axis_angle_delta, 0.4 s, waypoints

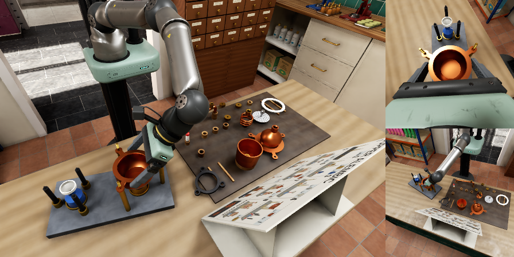R 693 -125 130, -19 -65 -74, -96 27 1, 105. Base. Camera 1053 -181 588, -61 39 -69, 51 86 4

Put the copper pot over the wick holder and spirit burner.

position: 0.0 0.0 -0.2; rotation: -0.14 -0.99 0.00 0.5; gripper: 11.0
